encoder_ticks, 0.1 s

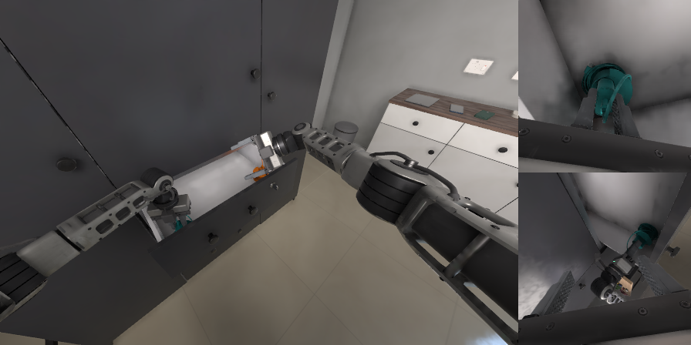R joints 73 -4 -79 22 137 -68 -150, 574 108 256, -10 88 -46, -47 -45 -76, 94. L joints 28 43 -38 88 -131 89 43, 437 315 76, 0 2 -100, 32 -95 -2, 24. Torso joints 444. Base. Head 6 42. Camera 123 8 624, 74 7 -67, 10 -100 0
2877,2002,1154,2298,3604,1279,337,94,2366,2541,1617,3045,559,3058,2540,24,444,0,0,2048,2112,2526

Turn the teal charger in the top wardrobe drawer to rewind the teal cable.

2877,2002,1154,2298,3604,1280,337,94,2366,2541,1617,3046,558,3058,2541,13,444,0,0,2048,2111,2526
